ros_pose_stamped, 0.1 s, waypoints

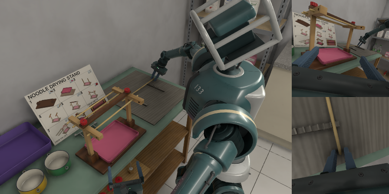R 374 -718 29, 39 2 -92, 82 -46 34, 20. L 387 146 123, 38 -92 12, -92 -39 -3, 110. Base. Camera 194 700 932, 13 -79 -60, -99 -16 -1
right_pose: {position: {x: 0.3744, y: -0.7177, z: 0.0292}, orientation: {x: 0.835, y: 0.513, z: 0.177, w: 0.096}}
right_gripper: {position: 0.0204}
left_pose: {position: {x: 0.3874, y: 0.1460, z: 0.1230}, orientation: {x: 0.545, y: -0.377, z: 0.630, w: 0.405}}
left_gripper: {position: 0.1100}
base: {forward: 0.0000, left: 0.0000, turn_left: 0.000}

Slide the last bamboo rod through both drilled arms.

right_pose: {position: {x: 0.3745, y: -0.7177, z: 0.0301}, orientation: {x: 0.835, y: 0.513, z: 0.176, w: 0.096}}
right_gripper: {position: 0.0004}
left_pose: {position: {x: 0.3871, y: 0.1459, z: 0.1233}, orientation: {x: 0.544, y: -0.381, z: 0.631, w: 0.401}}
base: {forward: 0.0005, left: 0.0004, turn_left: 0.001}
